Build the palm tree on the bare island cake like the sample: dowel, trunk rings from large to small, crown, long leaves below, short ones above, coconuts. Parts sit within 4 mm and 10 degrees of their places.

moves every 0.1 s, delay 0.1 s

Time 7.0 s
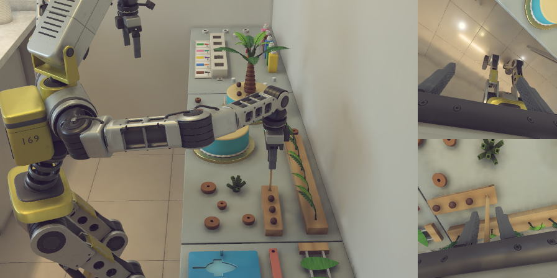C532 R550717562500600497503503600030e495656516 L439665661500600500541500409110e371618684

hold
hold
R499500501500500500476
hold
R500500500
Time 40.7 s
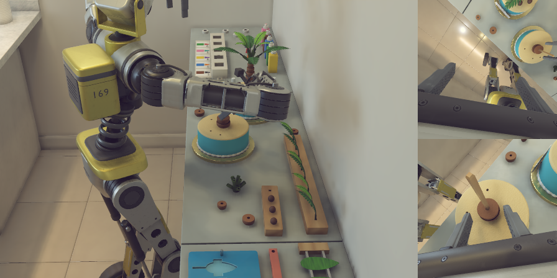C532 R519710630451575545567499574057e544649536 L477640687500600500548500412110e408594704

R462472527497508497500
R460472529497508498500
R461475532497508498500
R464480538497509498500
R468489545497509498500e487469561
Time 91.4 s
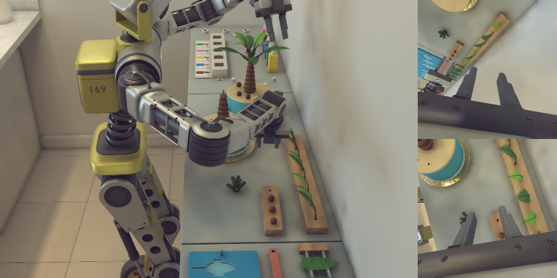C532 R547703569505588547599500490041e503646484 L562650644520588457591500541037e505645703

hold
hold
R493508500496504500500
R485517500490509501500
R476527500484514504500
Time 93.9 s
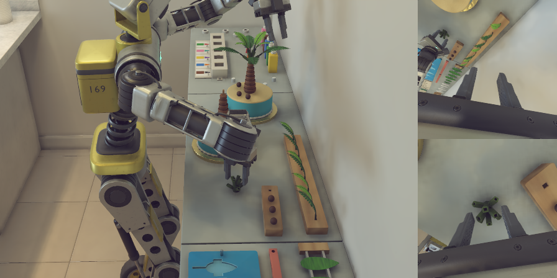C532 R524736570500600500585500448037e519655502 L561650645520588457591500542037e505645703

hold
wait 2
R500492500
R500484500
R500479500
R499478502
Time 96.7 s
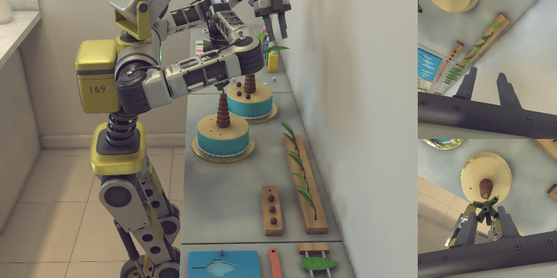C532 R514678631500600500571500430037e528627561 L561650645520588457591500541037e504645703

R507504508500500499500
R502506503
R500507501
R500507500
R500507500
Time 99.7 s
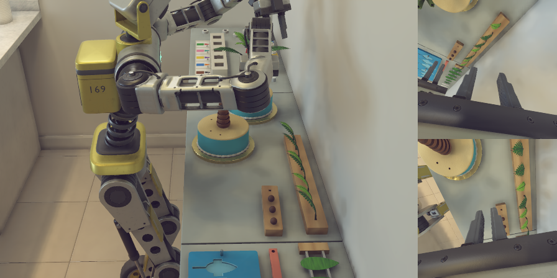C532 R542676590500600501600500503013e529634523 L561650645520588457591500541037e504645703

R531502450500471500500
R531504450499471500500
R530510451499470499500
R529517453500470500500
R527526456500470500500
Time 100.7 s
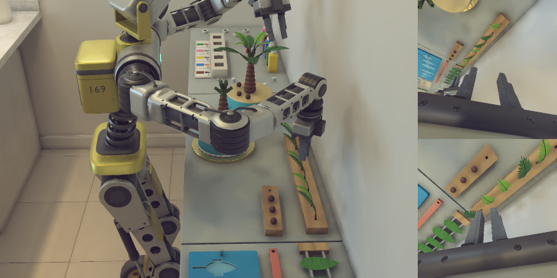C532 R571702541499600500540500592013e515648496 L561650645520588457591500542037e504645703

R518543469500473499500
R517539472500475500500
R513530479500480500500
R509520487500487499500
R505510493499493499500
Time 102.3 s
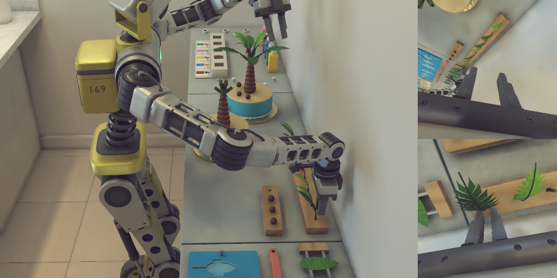C532 R581733528500600500500500600013e517660500 L561650645520588457591500542037e504645703

R499512500
R499507500
hold
hold
hold
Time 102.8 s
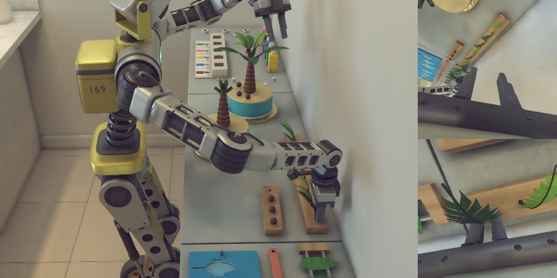C532 R580738527500600500500500600013e516662501 L561650645520588457591500541037e504645703

R500500500500501500493
hold
R500500500
hold
R500495500
R499486500
R499480500
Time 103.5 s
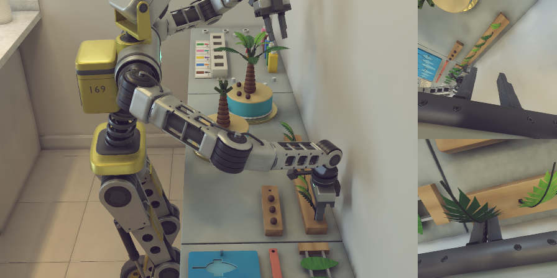C532 R580738527500600500501500600004e516662501 L561650645520588457591500541037e504645703

R499479500
R500484500
hold
hold
hold
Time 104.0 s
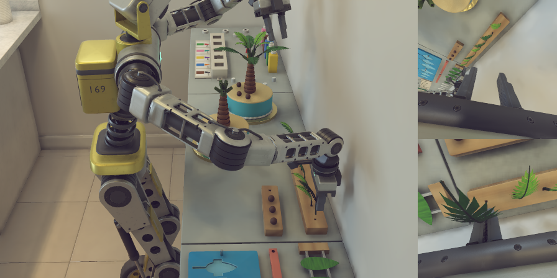C532 R580729527500600500501500600003e516659499 L561650645520588457591500541037e504645703

R496491506500496498500
R492481513500491496500
R487468520501486493500
R483460527502482491500
R481454531502480490500
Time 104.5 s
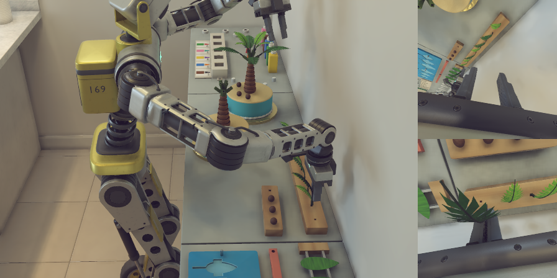C532 R577721533506600501489500599003e513655494 L561650645520588457591500541037e504645703

R479452533503479490500
R479452533504478491500e491482489
R478453534505478491500
R476457538506478491500
R473462541507477491500
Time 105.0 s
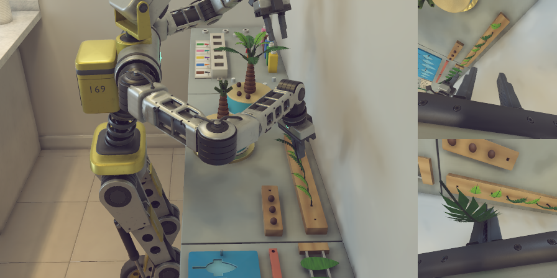C532 R565694552524596515448500585003e507646488 L561650645520588457591500541037e504645703

R470470546508477492500
R467479549509477492500
R465488552509477493500
R463494553509478494500
R462498553510479495500e513503514
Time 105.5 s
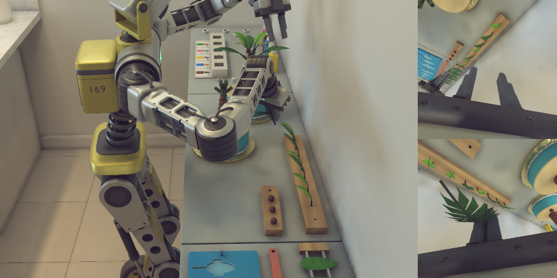C532 R550681576528589537419500559003e509645489 L561650645520588457591500541037e504645703

R462499553510479496500e516506518
R462499552510478497500e518508522
R462499552511478497500
R462498550511480498500
R464498546510481499500
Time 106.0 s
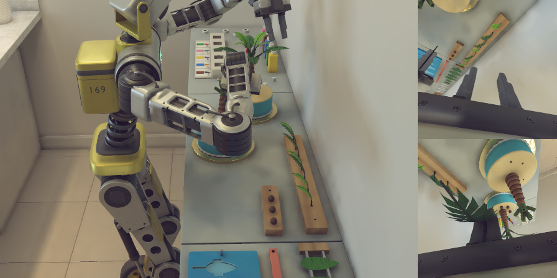C532 R530681604514578561403500522003e518649500 L561650645520588457591500541037e505645703

R472498535508485500500
R482499523505490500500
R491500511503495500500
R497500504
hold
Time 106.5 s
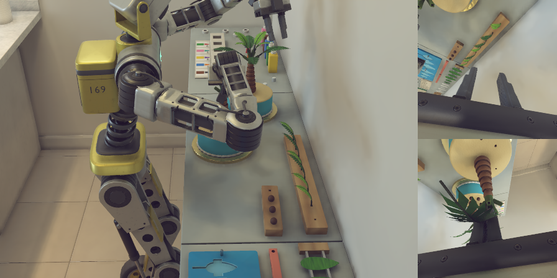C532 R517680621499569572400500499003e524654511 L561650645520588457591500541037e505645703

hold
R499502502500501500500
R498504504499502500500
R498504505
R500503505
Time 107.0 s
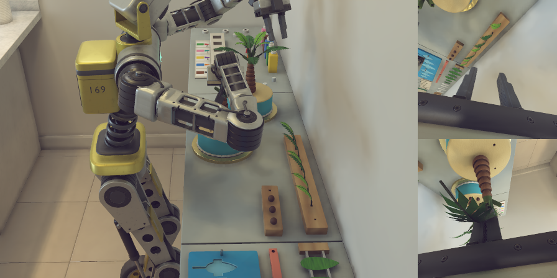C532 R516681623500570572400500500003e525654512 L561650645520588457591500541037e505645703

R500504504
R500504504
R500505506
R500506507
R500506506
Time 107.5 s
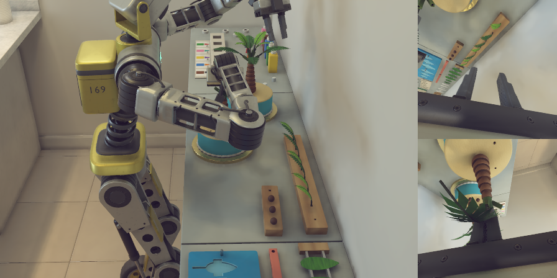C532 R516683625500570572400500500003e526655515 L561650645520588457591500542037e505645703

R500505505
R500503503
hold
hold
R500500500500500500507 L501508497502509501500
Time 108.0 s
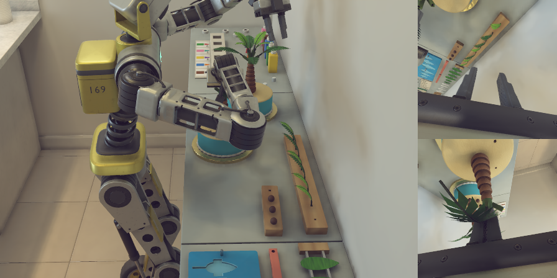C532 R516685627500570572400500500003e527657517 L561650645520588457591500541037e505645703

R500498499 L502518493504519502500
R501492493 L504529488507530502500e513498485
R501483485 L505536486510538501477e515491482
R501474478 L507539486511541500500
R500471471497500500500 L508541486510543498500
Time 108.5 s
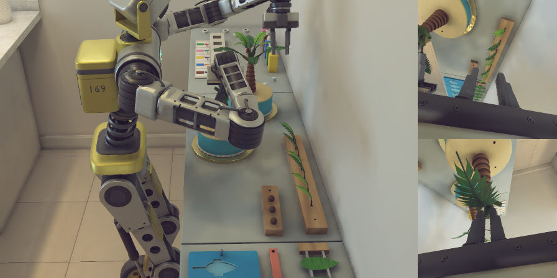C532 R517680623500570572400500501010e526654514 L563663640498593464600500494017e509644697

R494479457482500500500 L509543486510543497500e517498473
R487488443465500500500 L510544485510543495500
R483492436457500500500 L512547484508543493500
R484492436457500500500 L514553482507542492500
R488492448465500500500e499466513 L517555480506539492500
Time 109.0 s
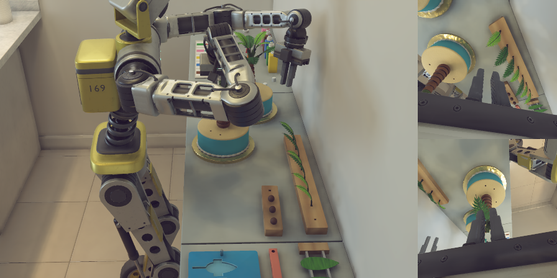C532 R511671596500595530400500501010e523635509 L568688631486598488565500424014e518646681

R492494464475499500500e498475511 L517555478504536492500
R496497481486500500500e499486507 L517553478503533492500
Re500495504 L516549480502529492500
R500500499499500500500 L512539484500522494500
R500500500 L508527489500515496500
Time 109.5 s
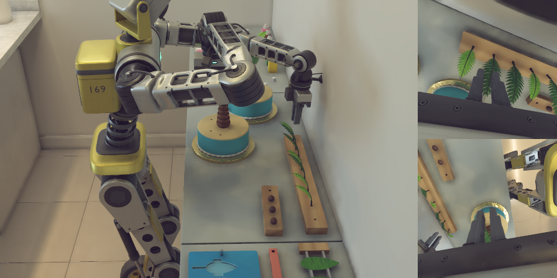C532 R508669583500600500400500501010e523624513 L577718619497600501506501400014e521658663

L505513494500508497500
hold
hold
hold
hold
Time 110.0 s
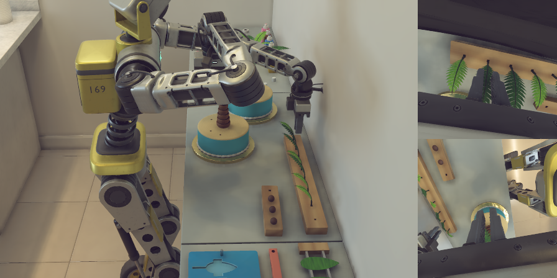C532 R508669583500600500400500501010e523624513 L578721618500600501499501400014e521659661

L502510500
L505521499499499500500
L505527499
L505525499
L502522500
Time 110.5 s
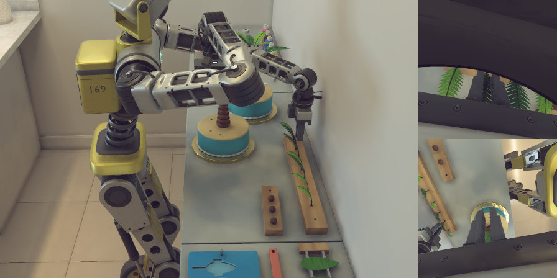C532 R508669583500600500400500501010e523624513 L580731618500600500500500400014e521664656

L501518500
L499515500
L499511500
L499506500
hold
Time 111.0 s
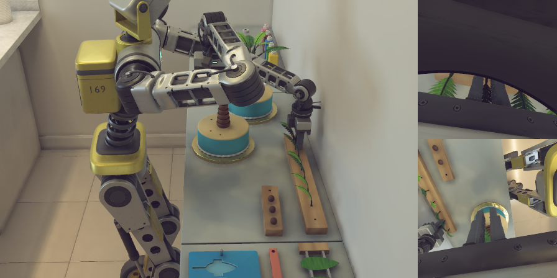C532 R508669583500600500400500501010e523624513 L580738617500600500500500400014e520667654

hold
hold
L500500500500500500492
hold
hold
hold
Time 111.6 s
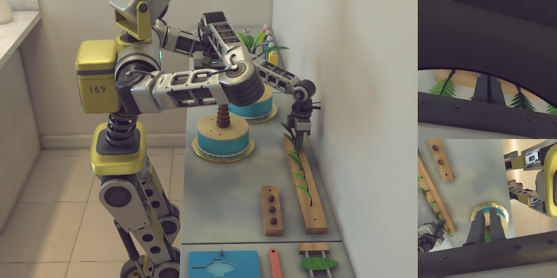C532 R508669583500600500400500501010e523624513 L580738617500600500500500400003e520667654

L500496500
L500487500
L500480500
L499479500
L499484500
hold
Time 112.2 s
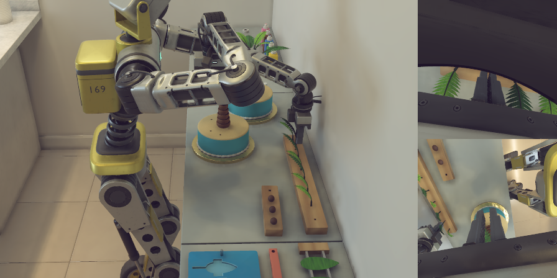C532 R508669583500600500400500501010e523624513 L580730617500600500500500400003e521663658

L500498500
hold
hold
hold
L495490499500492499500
L490480499500484497500
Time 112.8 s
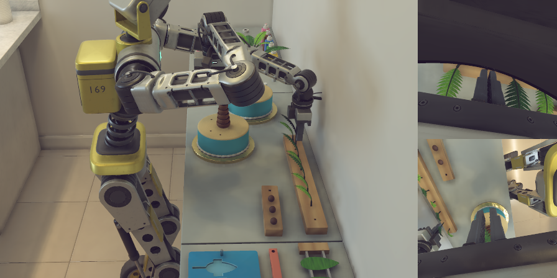C532 R508669583500600500400500501010e523624513 L580729617500600500501500400003e521663658

L492483501500487498500
L497494501
L500499500500499500500
hold
L500500500
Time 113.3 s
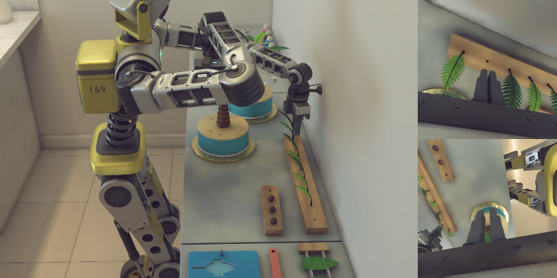C532 R508669583500600500400500501010e523624513 L577723617503600500516500401003e521661664

L500500500
hold
L497493500500494499500
L492484500501486498500
L486471500502477496500
L481461500503468494500
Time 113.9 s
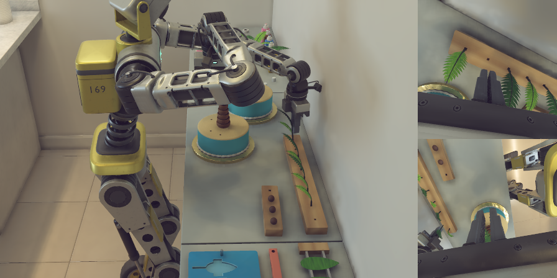C532 R508669583500600500400500501010e523624513 L575720617504600501526500403003e521659666

L478455500503462494500
L477453501504459495500
L476452501506459495500
Re500500501 L475451501507459496500e502460495
L474453501507460498500e500446492
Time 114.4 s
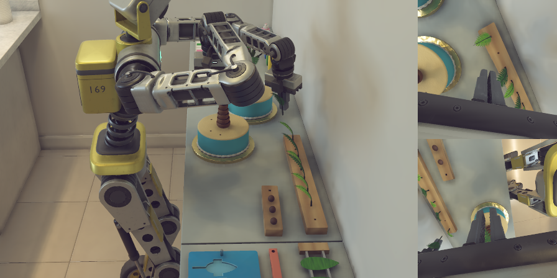C532 R508669583500600500400500501010e523624513 L564696618511598514581499441003e521649672

L475454501507461499500e496440488
L479463500506467499500e494450486
L485473500504476500500e494466489
L492485501502487501500e496482494
L497494500501495500500
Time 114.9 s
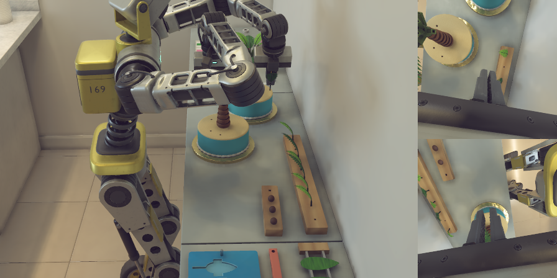C532 R507669583500600500400500501010e523624513 L552675618501596529600499500003e519623667

hold
L500501500
hold
B499500506
B498500518
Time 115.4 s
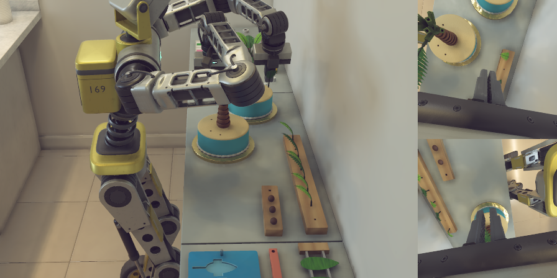C532 R508669583500600500400500501010e523624514 L551674619499595530600499504003e518621667

B496500534
B494500549
R500500501 L500500502 B492500561
B491499568
B491499570
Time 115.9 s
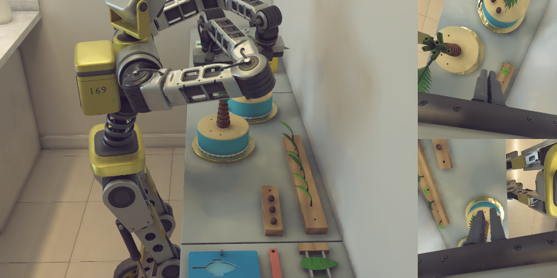C532 R506669594500600500401500484010e534624530 L543674637494595529598499521003e500621680

R500500500 B491499568
B492500561
B494500550
L500500499 B496500537
B497500521
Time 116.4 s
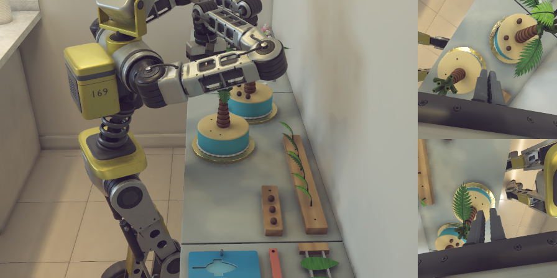C532 R501669608500600500407500462010e542624550 L528674658488596527591499542003e478621690

R500500499
L501500498
L501500499
hold
R500500500
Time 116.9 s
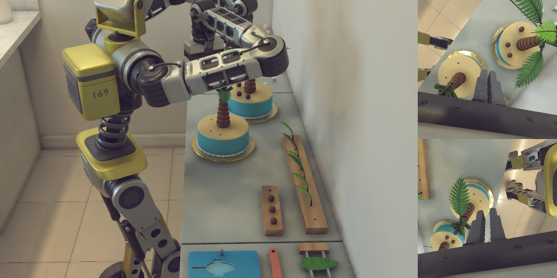C532 R501669609500600500408500460010e543624552 L526674659488595527590499544003e477621690

hold
hold
L497498503501492501500e498491497
L492495506503483502500e496480493
L487491509504473503500e493473491
